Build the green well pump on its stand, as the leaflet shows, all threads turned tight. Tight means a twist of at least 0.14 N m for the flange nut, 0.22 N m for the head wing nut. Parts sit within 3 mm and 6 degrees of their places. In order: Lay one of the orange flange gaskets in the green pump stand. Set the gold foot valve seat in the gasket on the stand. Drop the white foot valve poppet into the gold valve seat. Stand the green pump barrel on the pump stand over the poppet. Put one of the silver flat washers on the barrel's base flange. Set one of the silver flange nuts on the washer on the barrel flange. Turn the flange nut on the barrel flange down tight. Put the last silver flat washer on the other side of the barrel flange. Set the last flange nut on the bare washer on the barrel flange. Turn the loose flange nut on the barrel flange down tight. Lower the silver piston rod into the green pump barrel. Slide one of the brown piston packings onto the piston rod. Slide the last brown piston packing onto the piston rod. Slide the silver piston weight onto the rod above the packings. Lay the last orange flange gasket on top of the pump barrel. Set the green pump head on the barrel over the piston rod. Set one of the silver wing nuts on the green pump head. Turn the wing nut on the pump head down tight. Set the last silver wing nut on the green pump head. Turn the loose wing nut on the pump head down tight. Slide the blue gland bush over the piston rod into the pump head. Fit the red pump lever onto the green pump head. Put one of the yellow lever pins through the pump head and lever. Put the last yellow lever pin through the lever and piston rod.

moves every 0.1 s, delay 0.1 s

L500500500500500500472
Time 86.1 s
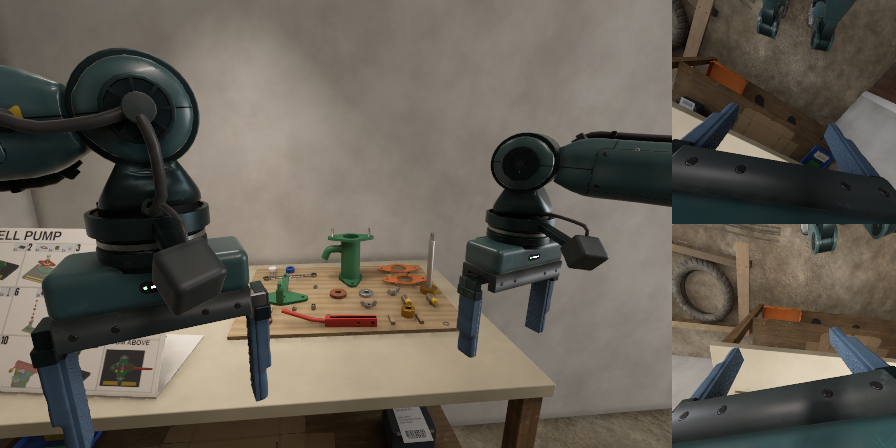C513 R550558341500600500410500457110e606511291 L470549299500600500410500457110e408506257 E475514

L494503497500497500500
L485508492500492500500
L473514487500486500500
L462519482500481500500
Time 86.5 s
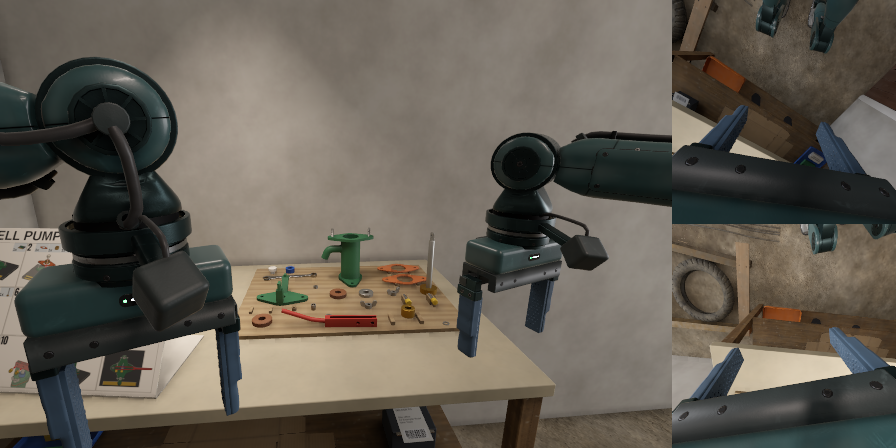C513 R550558341500600500410500457110e606511291 L464552296500600500415500448082e402507253 E475514

L455523479500478500500e462509468
L450525476500475500500e461511462
L448526475499474500500e462515458
L448526475499474500500e465518457
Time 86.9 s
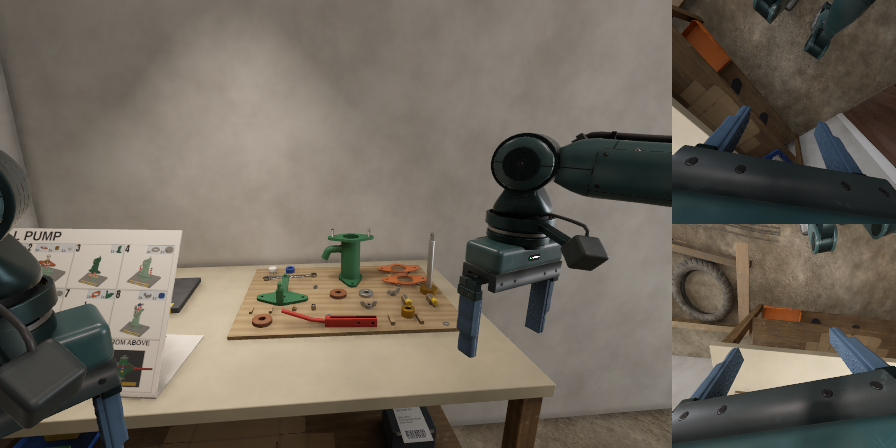C513 R550558341500600500410500457110e606511291 L444563287500600500438501422082e386512238 E475514

L448527475500473500500e468521454
L448527474500473500500e472524452
L448527474499474500500e477526451
L448526475499474501500
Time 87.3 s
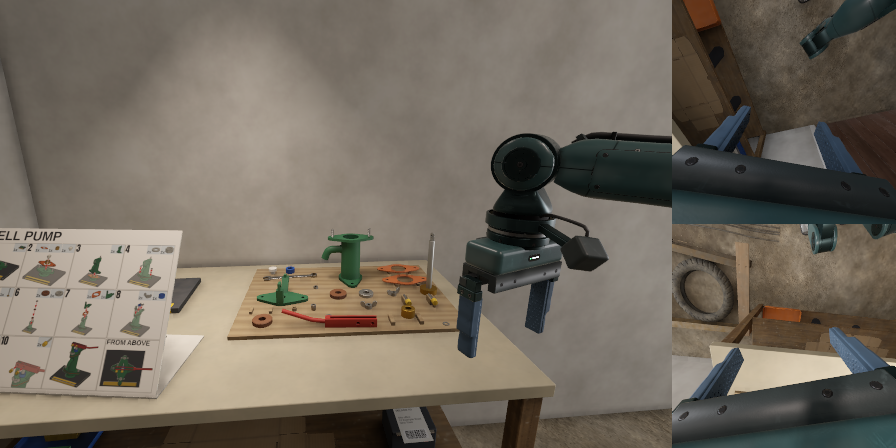C513 R550558341500600500410500457110e606511291 L422574276501600500472501404082e374522217 E475514

L449526475500475501500
L449526475500475501500
L452524477499476500500
L457522479499478500500
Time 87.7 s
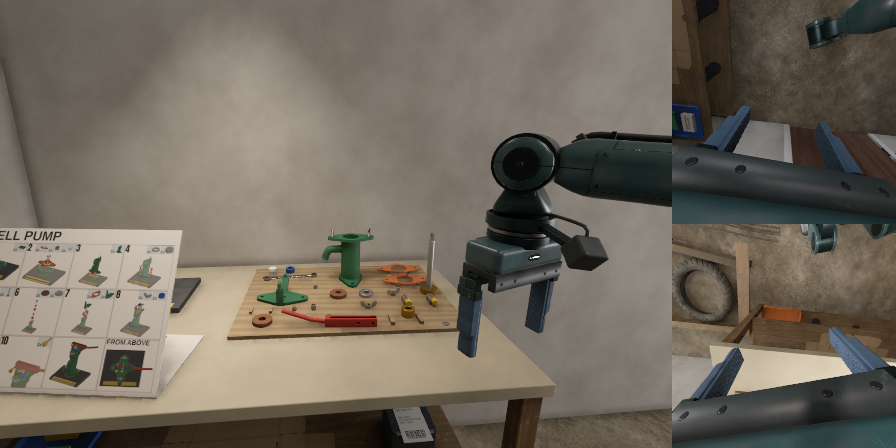C513 R550558341500600500410500457110e606511291 L401585266501600500509500400082e370535197 E475514

L466518484500482501500
L474513488500487501500
L485507493500493501500
L493503497
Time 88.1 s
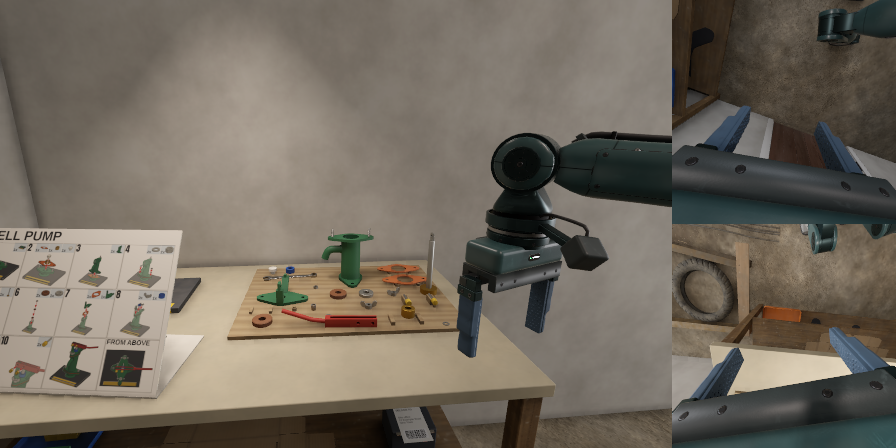C513 R550558341500600500410500457110e606511291 L389591260500600500529500404082e371542187 E475514

hold
L500500500
hold
R500498500 L500498500
R500494500e500494500 L500494500e500491501
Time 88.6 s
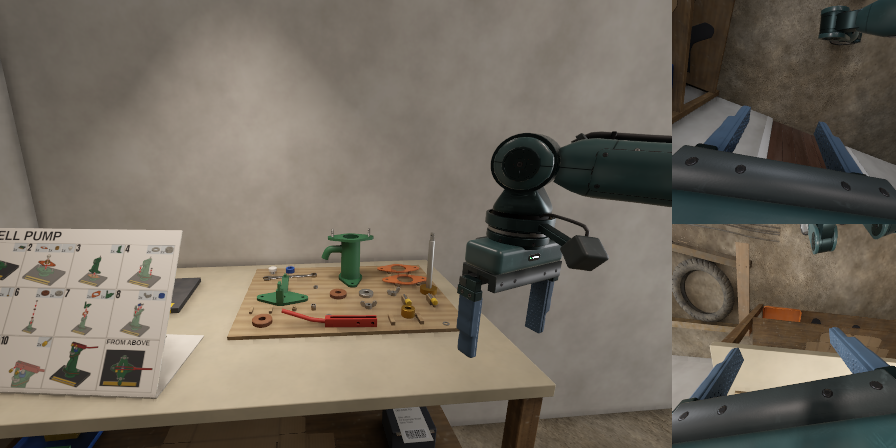C513 R550558341500600500410500457110e606511291 L389591260500600500529500404082e371542187 E475514

R500487500e500487500 L500487500e500484501
R500481500e500481500 L500481500e500479501
R500477500e499478500 L500477500e500479501
R500473500e499476499 L500473500e500477501
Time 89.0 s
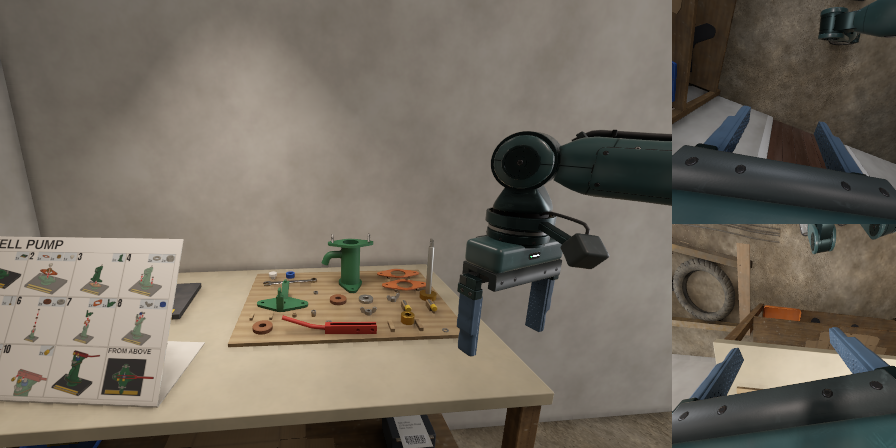C513 R550557341500600500410500457110e606511290 L389590260500600500529500404082e371541187 E475514

R500476500e499478500 L500476500e500478501
R500478500e500479500 L500479500e500479501
R500479500e500479500 L500479500e500479501
R500479500e500479500 L500479500e500479501
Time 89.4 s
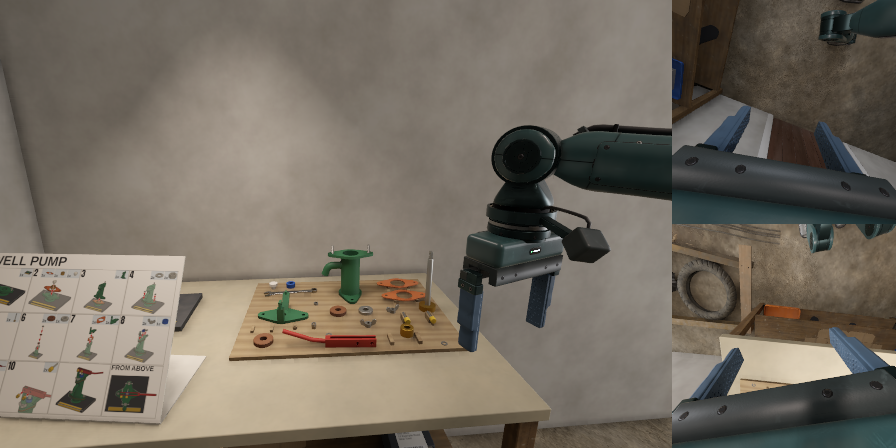C513 R550556341500600500410500457110e606510290 L389589260500600500529500404082e371541187 E475514

R500479500e500478500 L500478500e500478501
R500478500e500478500 L500478500e500477501
R500479500e500478500 L500479500e500478501
R500478500e500478500 L500479500e500478501
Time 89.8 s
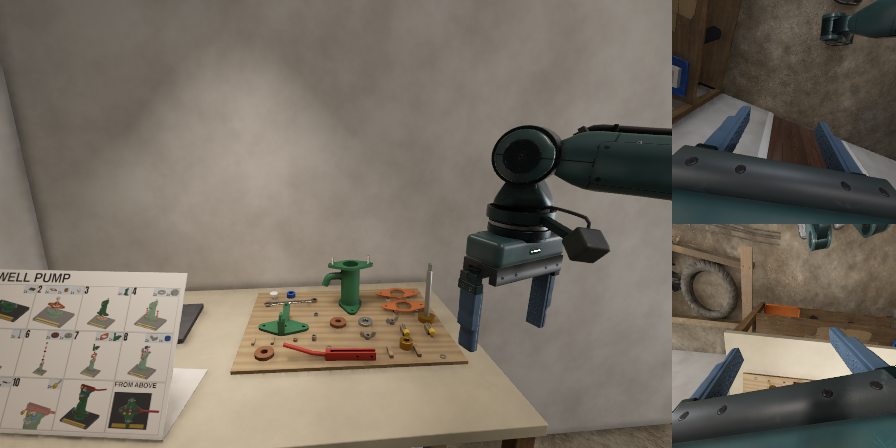C513 R550556341500600500410500457110e606510290 L389589260500600500529500404082e371541187 E475514

R500478500e500478500 L500478500e500478501
R500479500e500479500 L500479500e500479500
R500480500e500479500 L500479500e500479501
R500480500e500479500 L500480500e500479500
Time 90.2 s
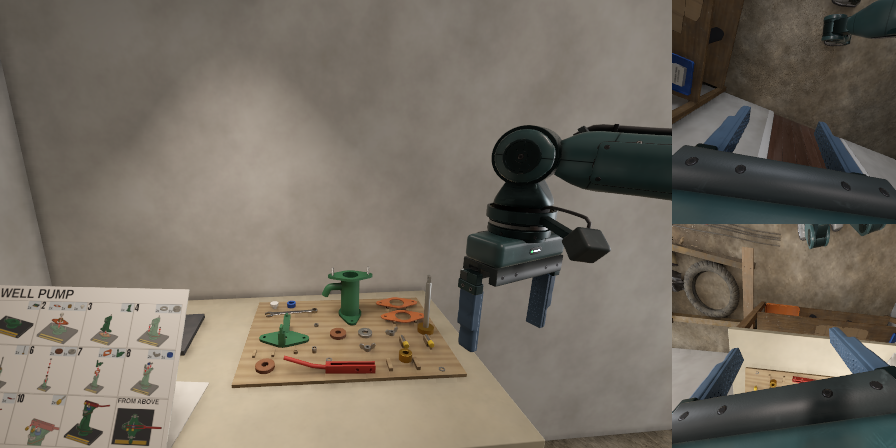C513 R550556341500600500410500457110e606510290 L389589260500600500529500404082e371541187 E475514

R500482500e501481501 L500483500e500480500
R500487500e501484501 L500488500e500482500
L500494500
R500499500
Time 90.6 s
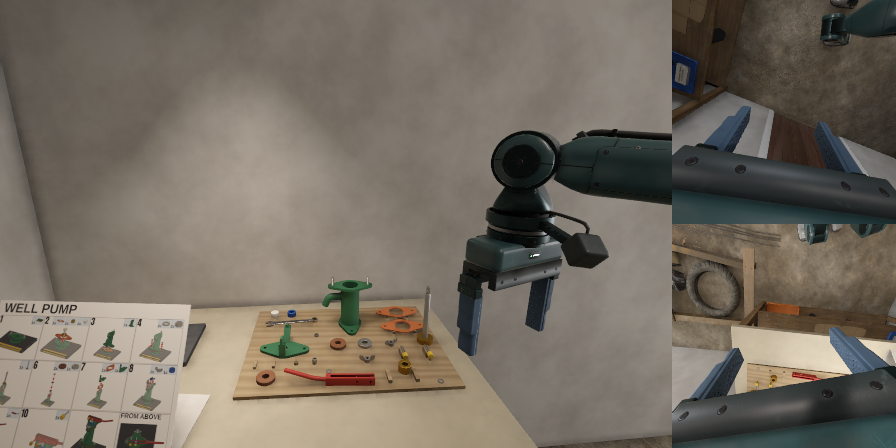C513 R550558341500600501410500457110e606511291 L389591260500600500529500404082e371541187 E475514

hold
hold
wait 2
B501500498
B503500492
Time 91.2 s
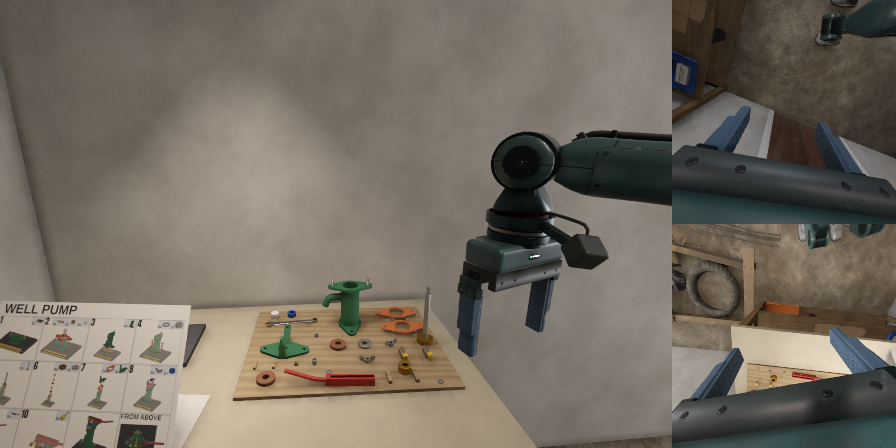C513 R550558341500600500410500457110e606511290 L389591260500600500529500404082e371541187 E475514

B505500485
B508500478
B511499472
B514499466
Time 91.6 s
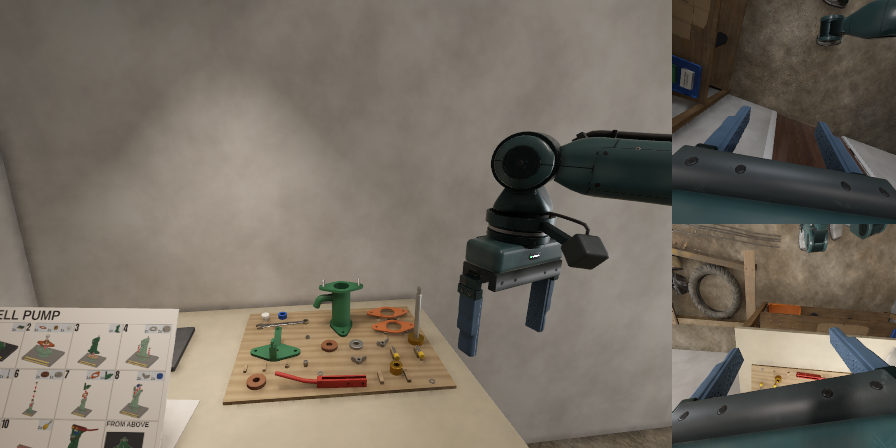C513 R550558341500600501410500457110e607511290 L389591260500600500529500404082e370541189 E475514

B515499460
B518499453
B520499447
B522499442
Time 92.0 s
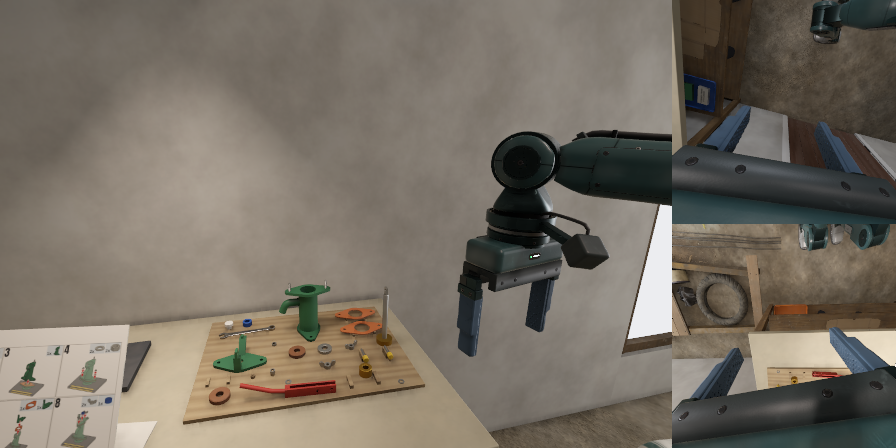C513 R550558341500600501410500457110e607511290 L389591260500600500529500404082e370541191 E475514

B523499437
B525498434
B527498428
B528497425
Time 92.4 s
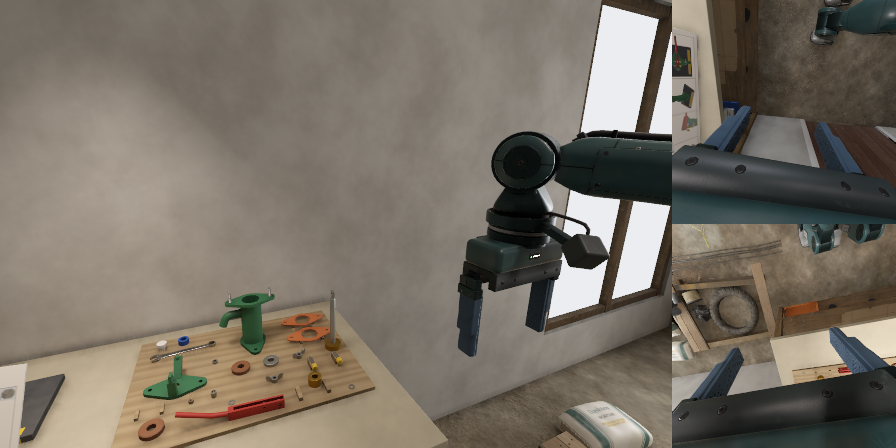C513 R550558341500600501410500457110e607511289 L389591260500600500529500404082e369541192 E475514

B529497422
L501499500500499500500 B531497419
B532498416
L500500500 B533497413
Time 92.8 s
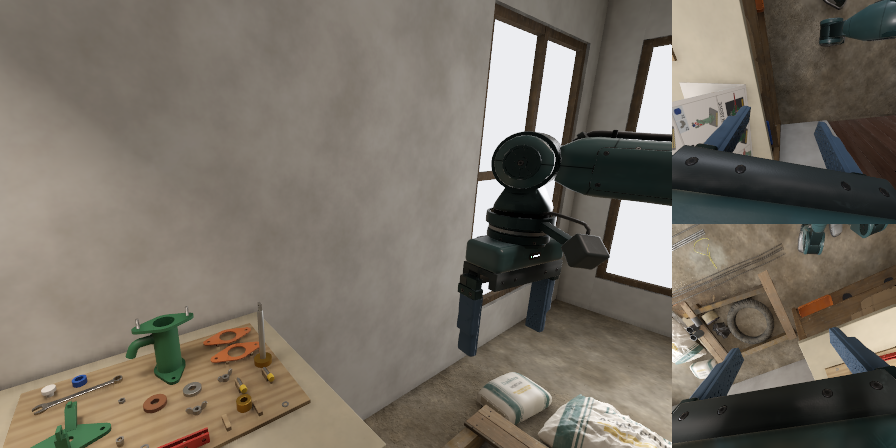C513 R550558341500600501410500457110e607511289 L389590260500600500529500404082e369541193 E475514

B533497412
B532497413
B533497411
B533497413
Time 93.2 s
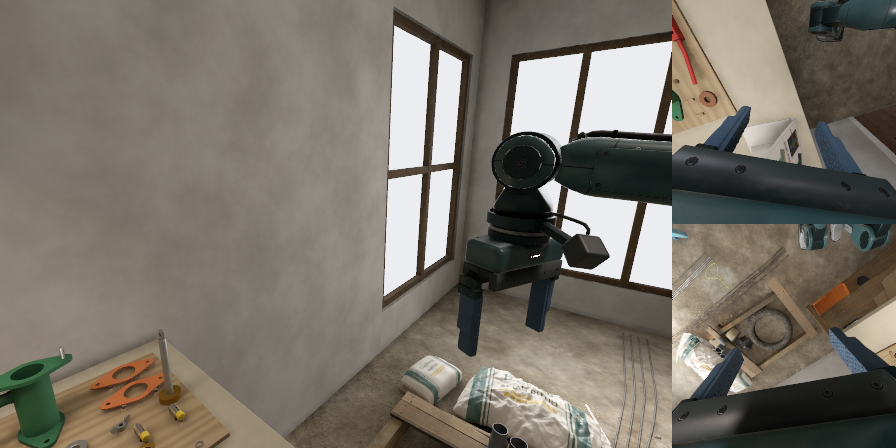C513 R550558341500600500410500457110e608511289 L389591260500600500530500404082e369541193 E475514

B533497413
B532497414
B531497416
B530497419
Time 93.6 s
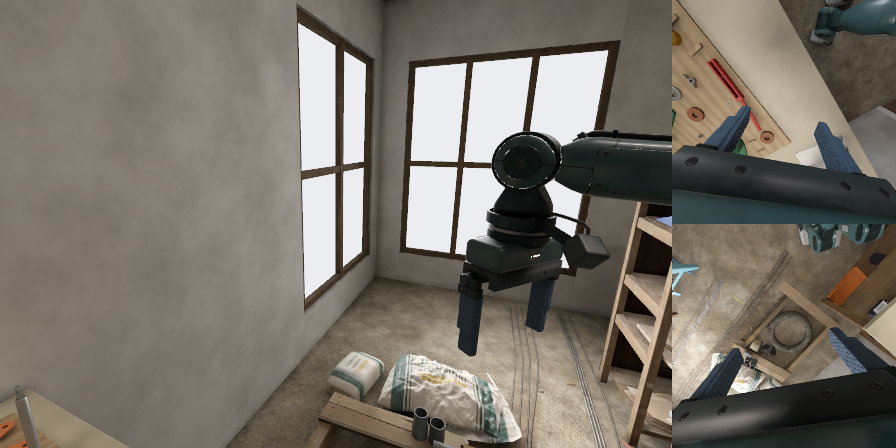C513 R551558341500600500410500457110e608511289 L389591260500600500530500404082e369541192 E475514

B530497422
B529498425
B527498427
B525498431
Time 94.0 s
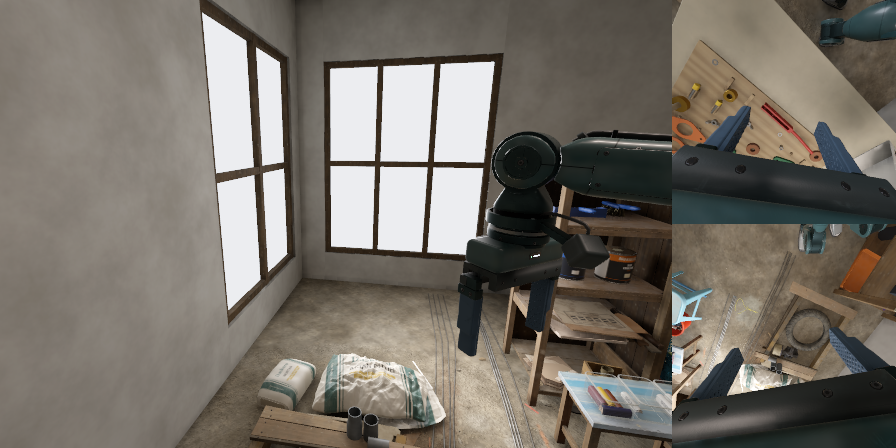C513 R550558341500600500410500457110e607511289 L389591260500600500530500404082e369541192 E475514

B524498437
B522499443
B520499447
B517499453
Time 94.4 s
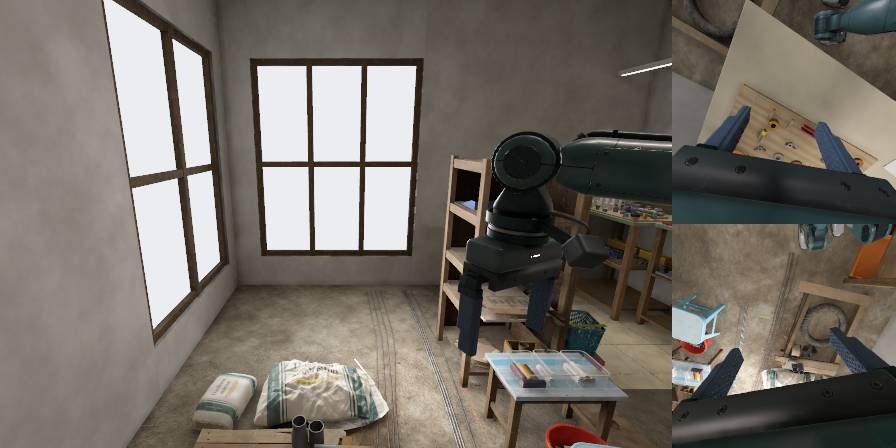C513 R550558341500600500410500457110e607511289 L389591260500600500530500404082e370541190 E475514

B515499459
B513499466
B511500471
B508500478
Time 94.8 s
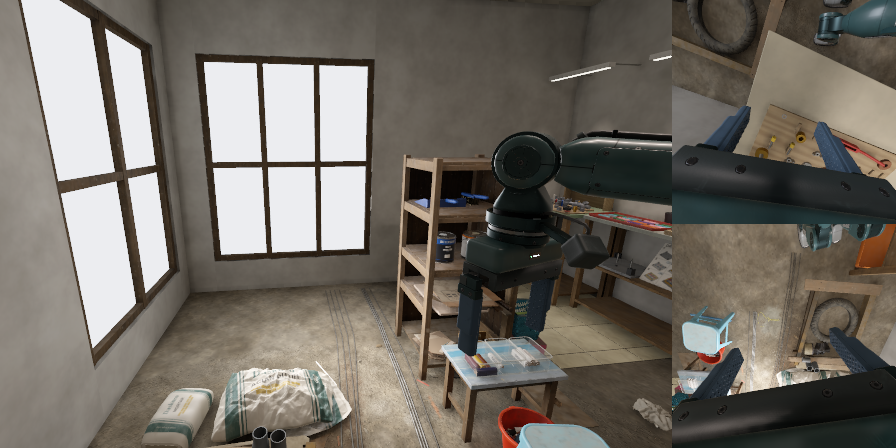C513 R550558341500600500410500457110e606511290 L389591260500600500530500404082e370541188 E475514

B506500484
B503500492
hold
hold
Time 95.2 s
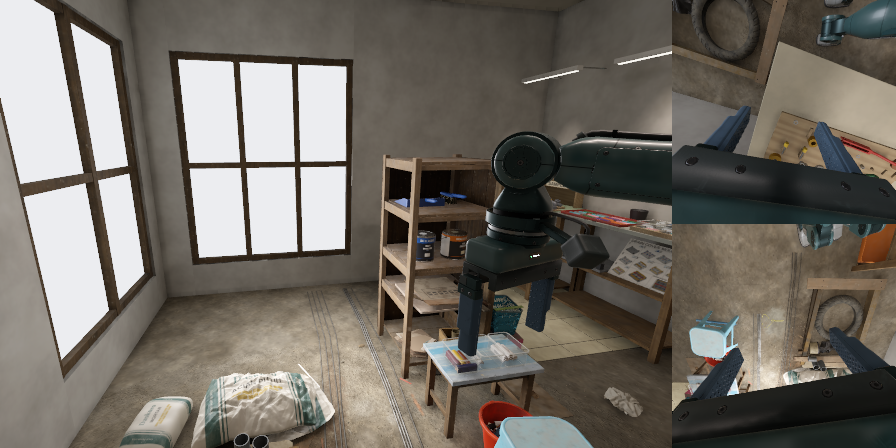C513 R550558341500600500410500457110e606511290 L389591260500600500530500404082e371541187 E475514

E501500
E513504
E536512
E569523
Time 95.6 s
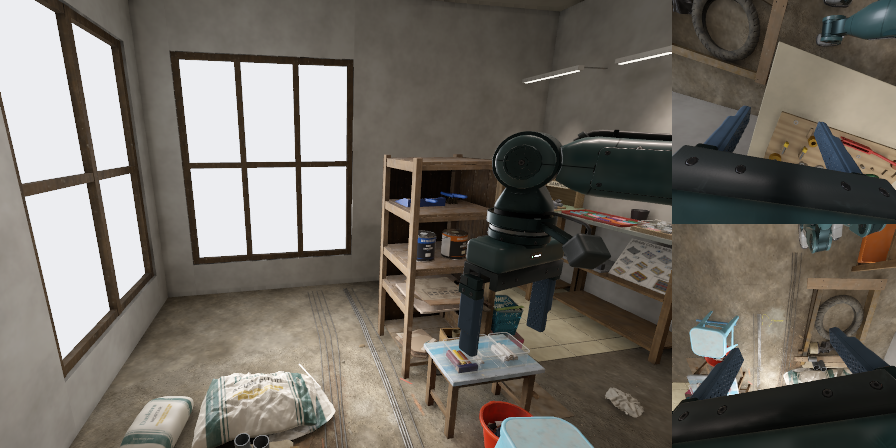C514 R553558339500600500409500459110e607511288 L390590262500600500527500404082e370541190 E476514

E601533
E629543
E649549
E659552
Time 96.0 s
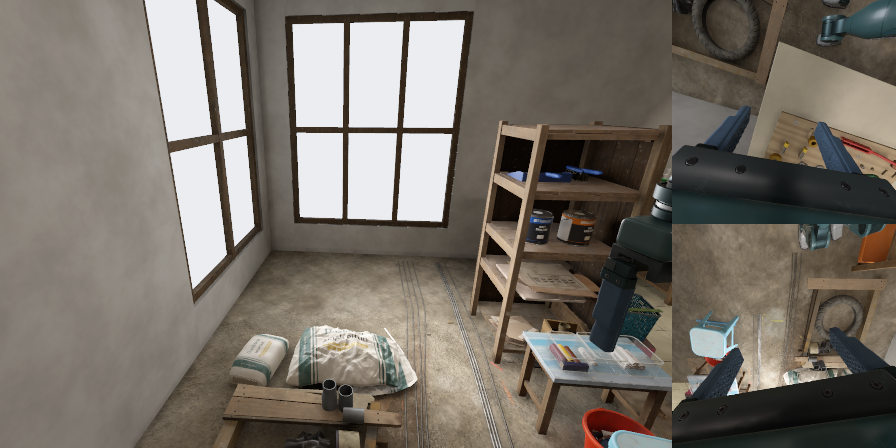C522 R595554308500600500400500500110e624507239 L415587304500600500486500401082e367538246 E500522

E659552
E649549
E628542
E598532
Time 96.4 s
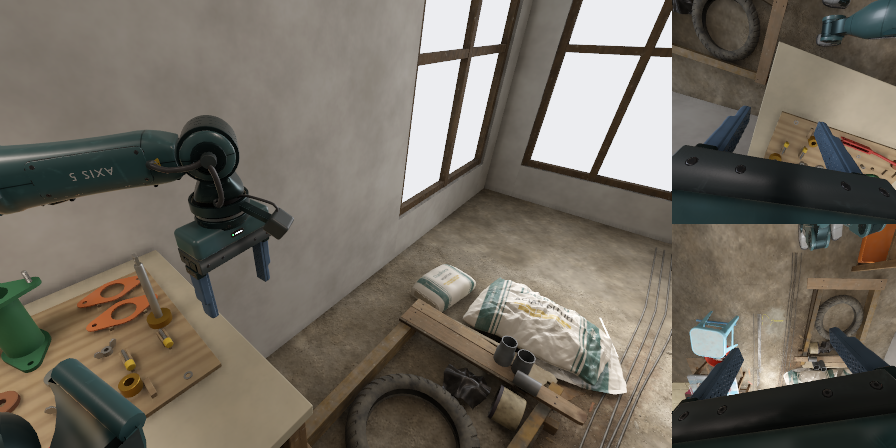C534 R626549234500600500421500561110e606502162 L480582341500600500428500430082e407533325 E538535

E563521
hold
hold
hold
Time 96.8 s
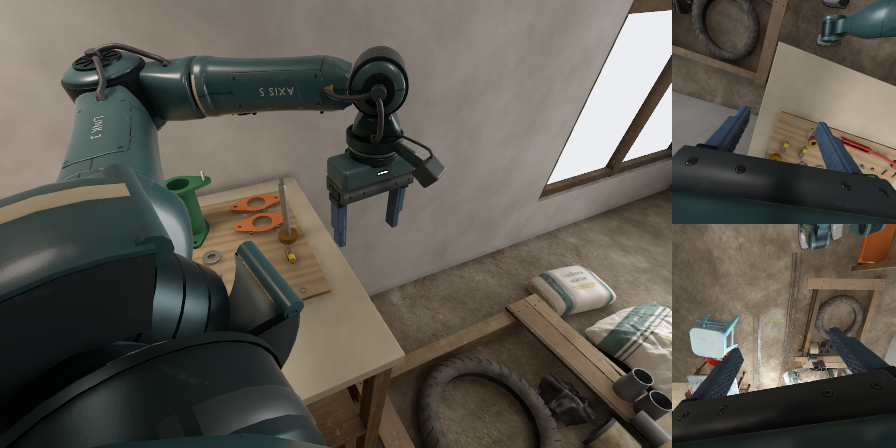C539 R623547200500600500440500580110e584500136 L512580343500600500412500453082e437531347 E554540

hold
hold
hold
L492501510500494500500
L483501521500488500500
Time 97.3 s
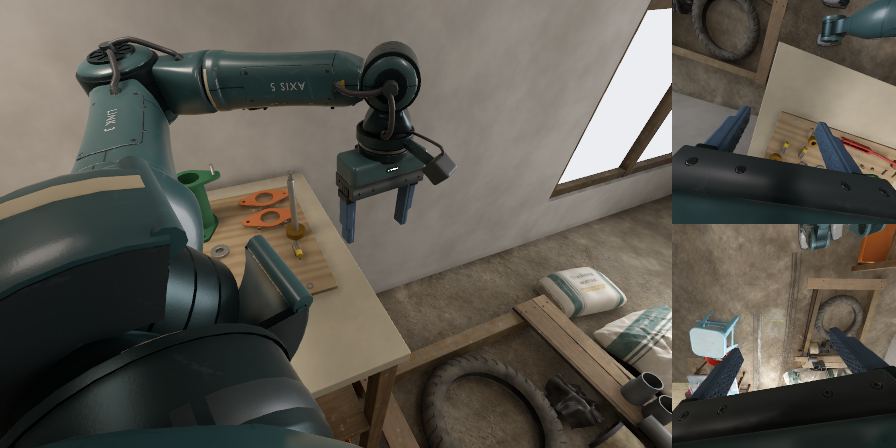C539 R622547199500600500441500581110e583500136 L513580343500600500412500453082e437531347 E554540

L473502534500481500500
L467503542500477501500
L462504548500473501500
L459504551500471500500
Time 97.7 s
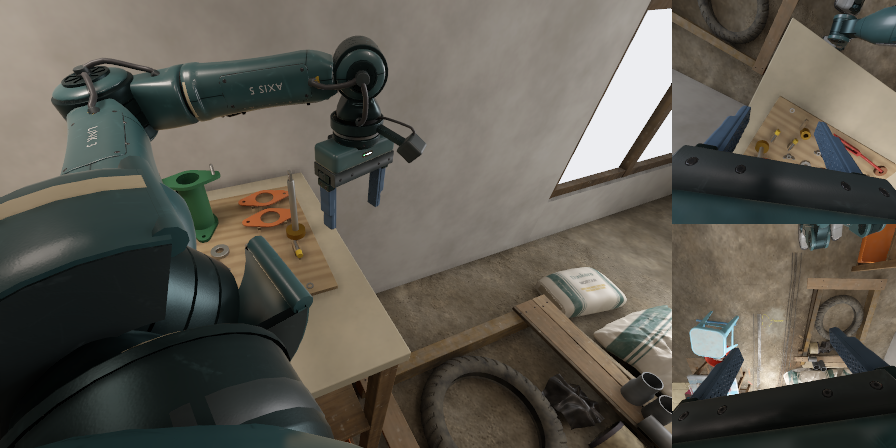C539 R622547199500600500441500581110e583500136 L501581358500600500429500430082e427538342 E554540

L458503553501470500500
L458503553501470501500
L458503553501470501500
L459504552501471501500
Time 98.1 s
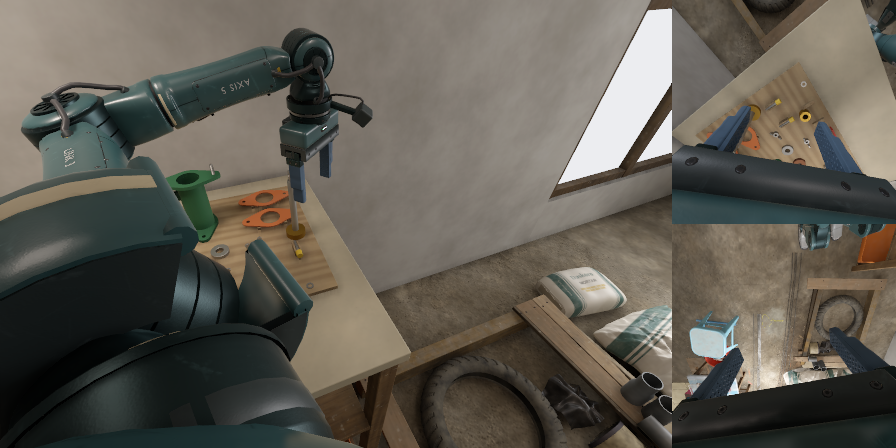C539 R622547199500600500441500581110e583500135 L484582380500600499465499406082e422542338 E554540

L459507553501471501500
L460513551501472500500
L464527546501474500500
L469542539501478501500
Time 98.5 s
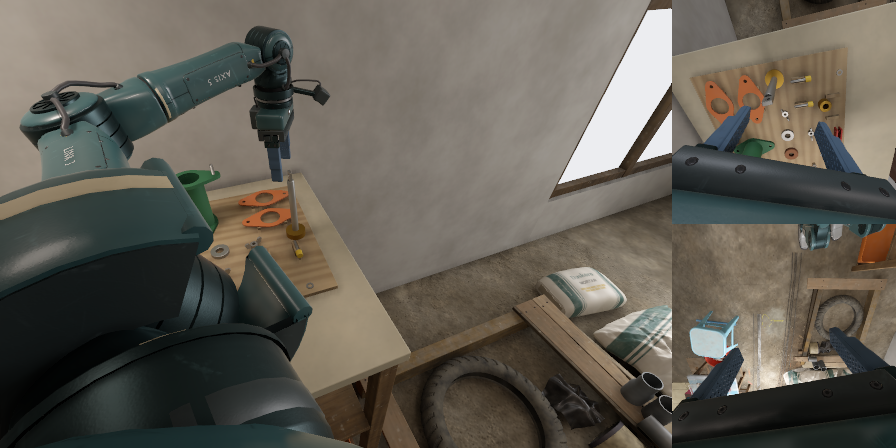C539 R622547199500600500441500581110e583500135 L466586401500600499506499400082e424540340 E554540

L475552533501482501500
L479555528502485501500
L484554520502490501500
L490549513502494500500
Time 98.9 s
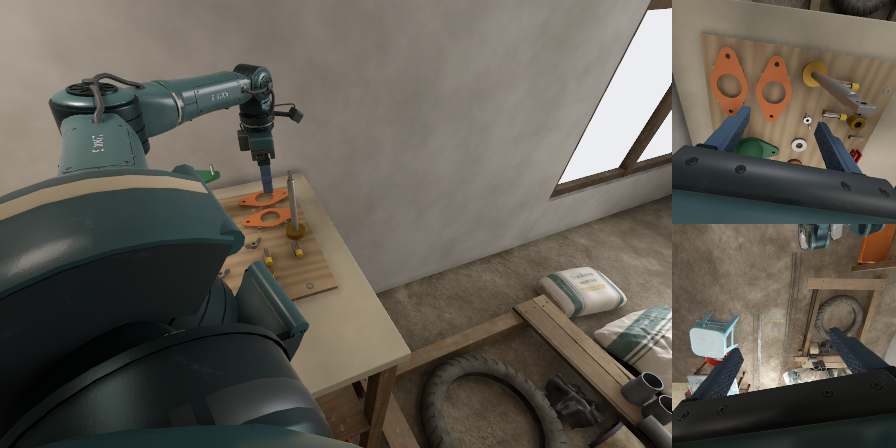C539 R622547199500600500441500581110e583500135 L456608413499600499531500405082e431539345 E554540

L495539508501496500500
L498528505501498500500
L500515503
hold
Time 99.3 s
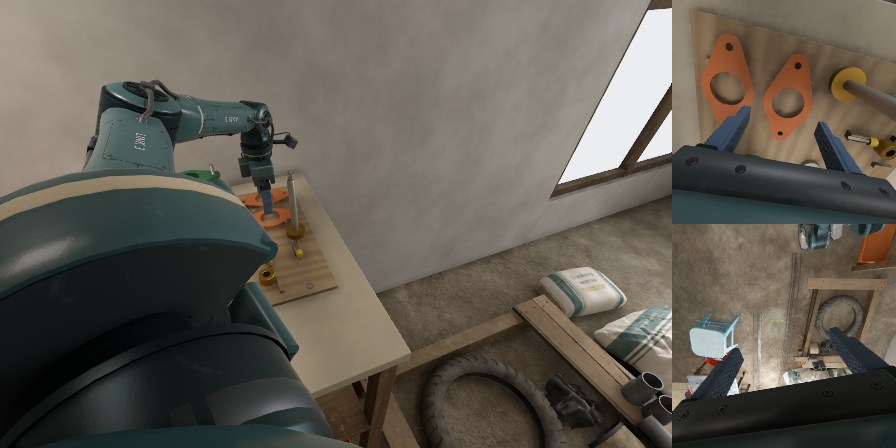C539 R622547199500600500441500581110e583500135 L454623416499600500535500406082e437541348 E554540

hold
hold
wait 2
L502500500
hold
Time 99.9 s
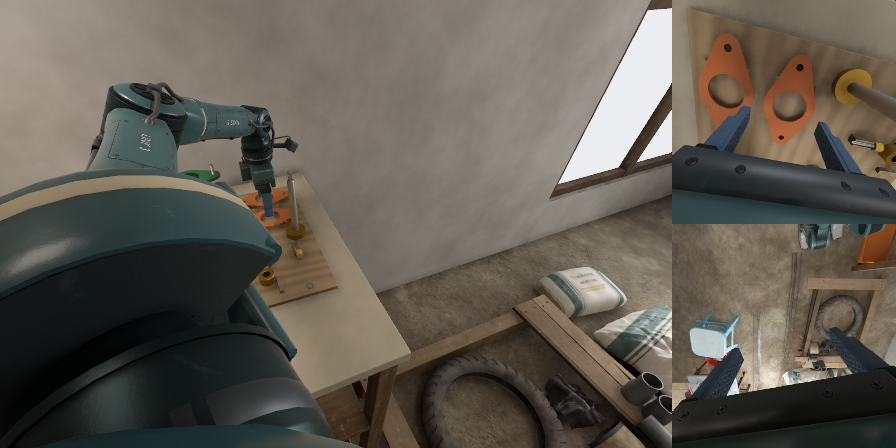C539 R622547199500600500441500581110e583500136 L454623416500600500535501406082e438541348 E554540

hold
hold
L502511497
L505521495500499499500
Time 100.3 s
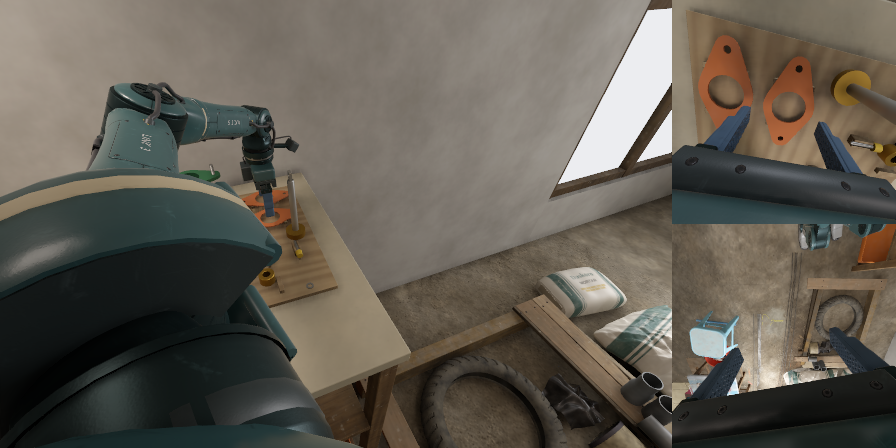C539 R622547199500600500441500581110e583500136 L455625416500600501535501406082e438542348 E554540

L504524496
L501520499
L500512500
hold
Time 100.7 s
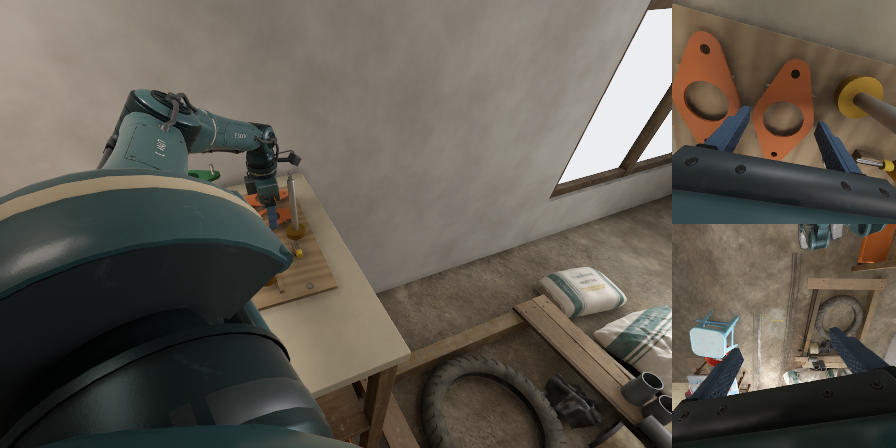C539 R622547199500600500441500581110e583500135 L456633415500600500536500407082e441544349 E554540

L500500500
L500500500500500500488
hold
hold
hold
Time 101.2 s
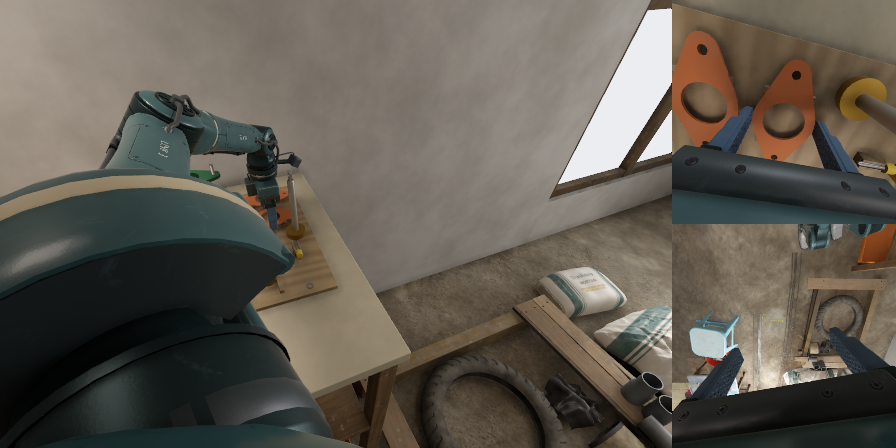C539 R622547199500600500441500581110e583500136 L456633415500600500536500407075e441544349 E554540

hold
hold
L500487500
L499473500500501500500
L498458501500503499500
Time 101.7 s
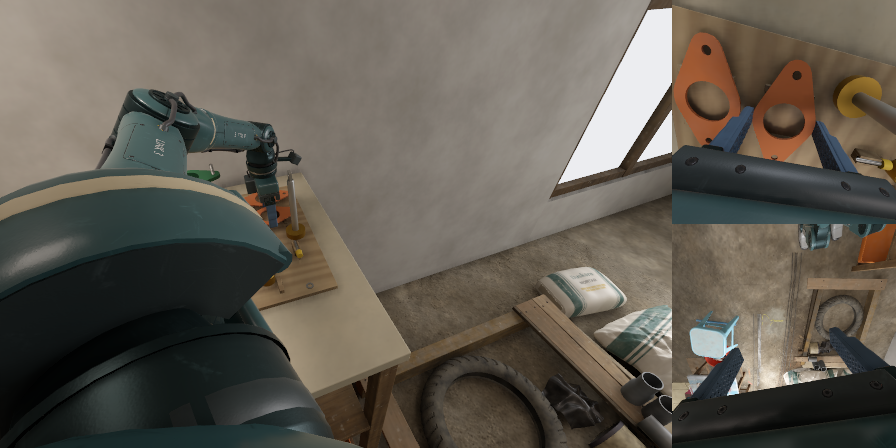C539 R622547199500600500441500581110e583500135 L456628415500600500535500406075e438542348 E554540

L497447502499505500500
L495439502499507500500
L494436502500509500500
L493441503500510500500
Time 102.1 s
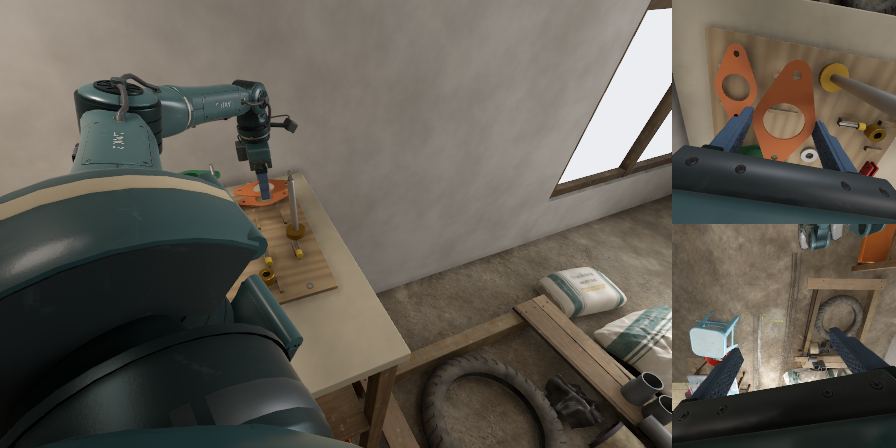C539 R622547199500600500441500581110e583500136 L454604416501600501526500404075e431539344 E554540

L493447503500511500500
L493460503499510501500
L494472502499508501500
L497485502500505500500
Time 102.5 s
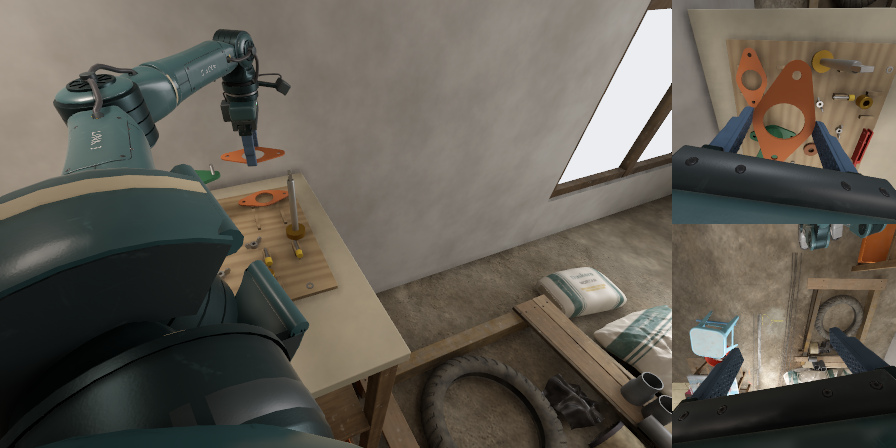C539 R622547199500600500441500581110e583500136 L451586417501600500513500401075e431537344 E554540

L499495501500502500500
hold
hold
hold
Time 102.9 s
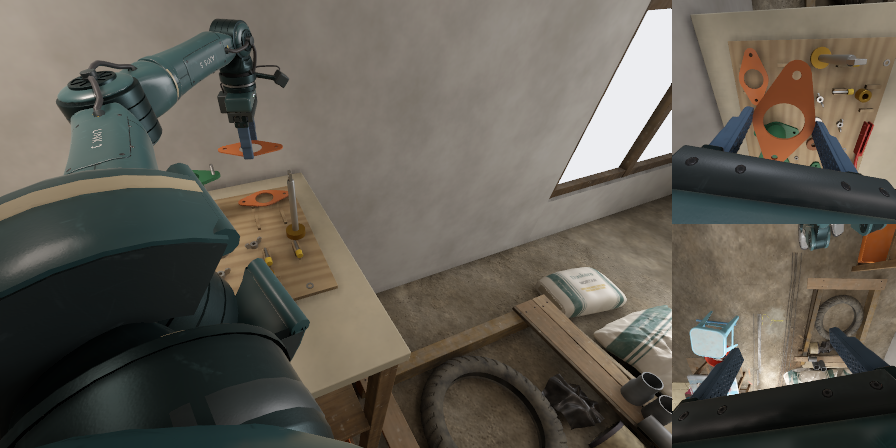C539 R622547199500600500441500581110e583500135 L450585417501600500511500401075e431537345 E554540

B492503509
B479509524
B464515541
B452518554
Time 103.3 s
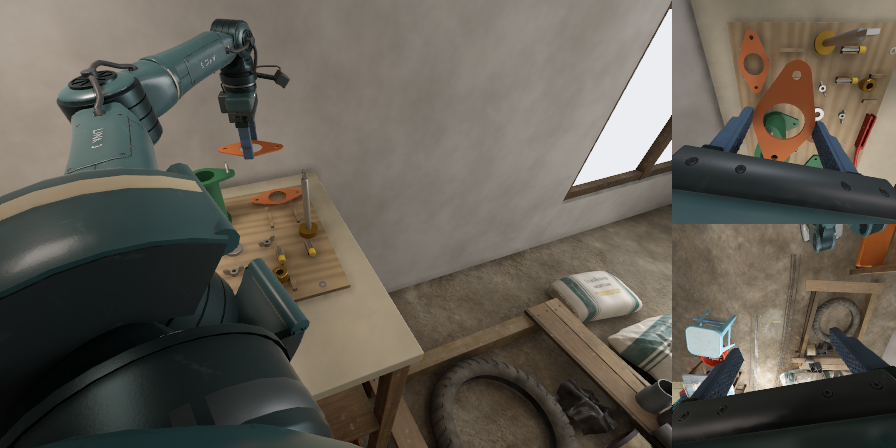C539 R622547199500600500441500581110e583500136 L450584417500600500511500401075e431537345 E554540

B446520560
B447520560
B453518554
B464513541
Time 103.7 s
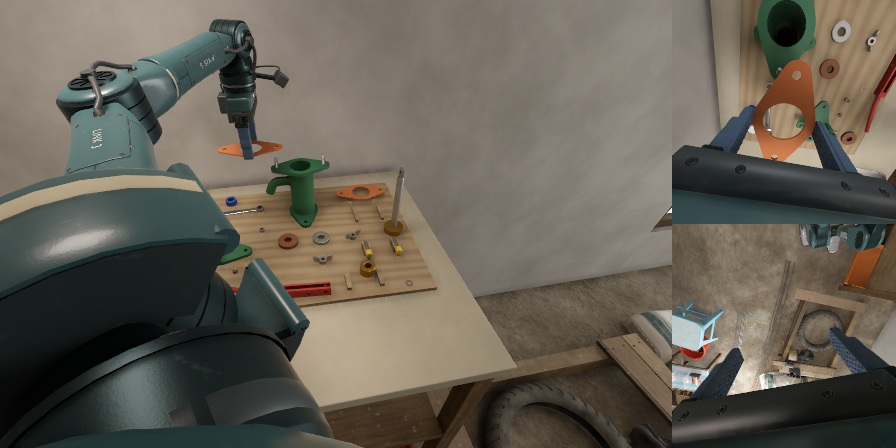C539 R623546199501600500441500581110e584500136 L451585417501600500511500401075e432537345 E554540

B478508525
B491504511
B493506510
B485513521
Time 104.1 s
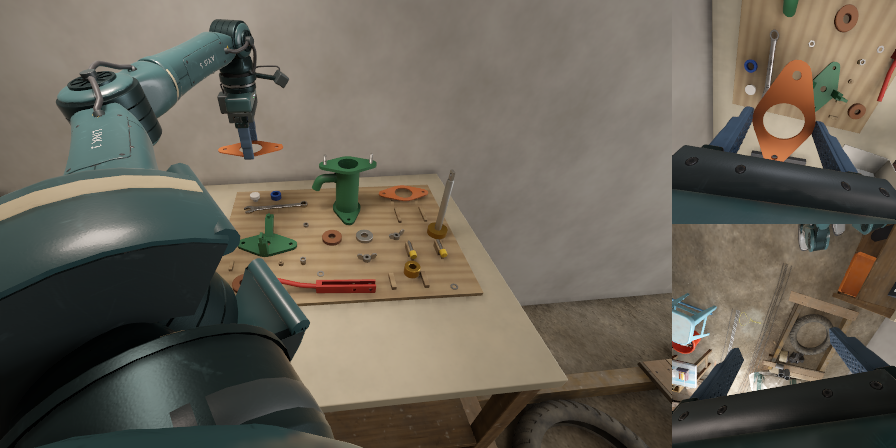C539 R622547199500600500441500581110e583500136 L450584417500600500511500401075e431537345 E554540

B473521535
B464527546
B459530552
B458531553
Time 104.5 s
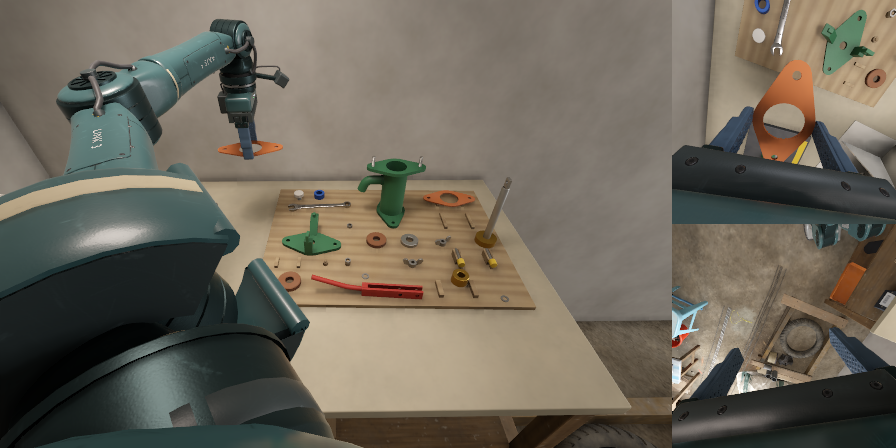C539 R622547199500600500441500581110e583500135 L450585417501600500511500401075e431537344 E554540

B460529550
B466525544
B475519533
B484512521
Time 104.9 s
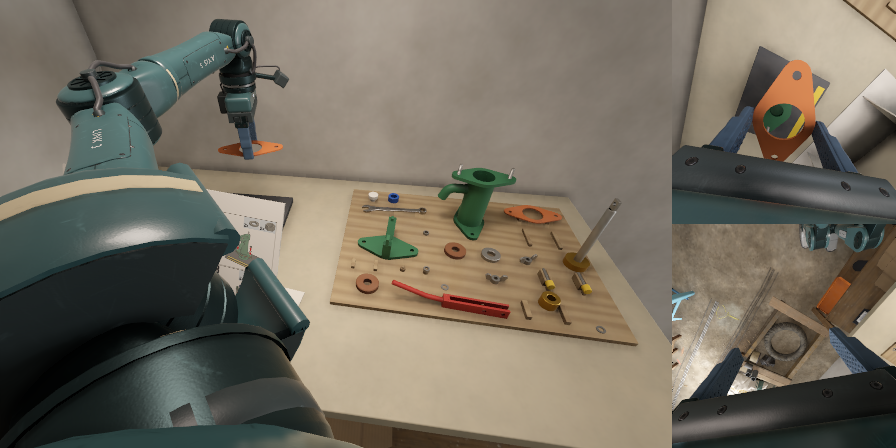C539 R623546199501600500441501581110e584500135 L451585417501600500511500401075e432537345 E554540

hold
hold
hold
hold
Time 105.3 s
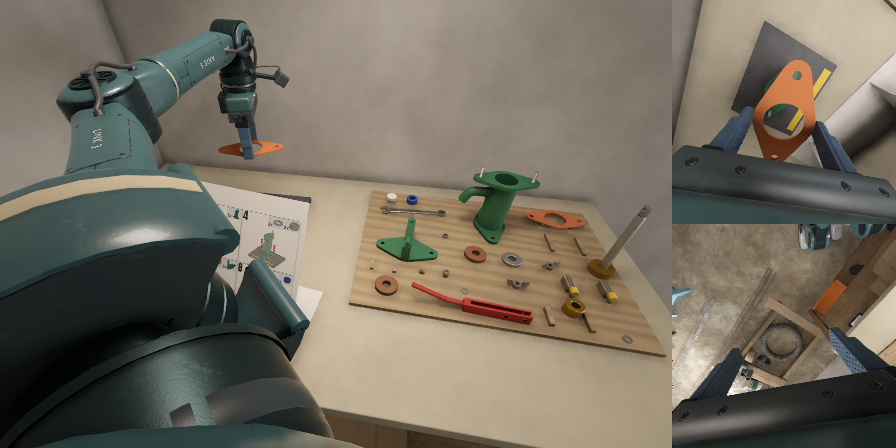C539 R622547199500600500441500581110e583500136 L450584417500600500511500401075e431537345 E554540

hold
hold
hold
L499511500500503500500
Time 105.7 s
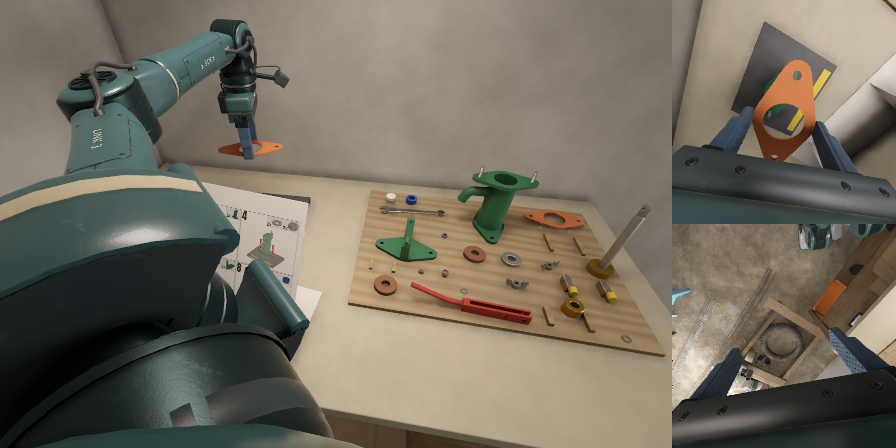C539 R622547199500600500441500581110e583500136 L450585417501600500511500401075e431537345 E554540

L496525501500507500500
L494539502500511500500
L493548503500513500500
L493550503500513500500
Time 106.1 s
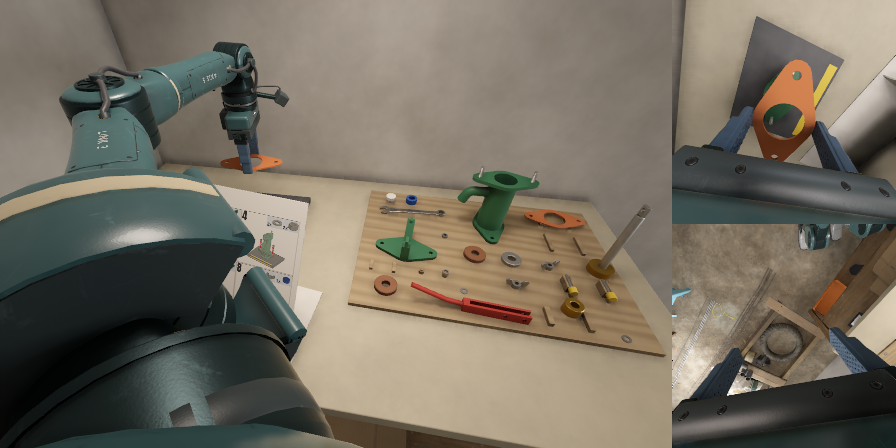C539 R622547199500600500441500581110e583500136 L449599418500600500497500400075e432539345 E554540

L494546502501512500500
L497536501501507500500
L499526500
L500514500
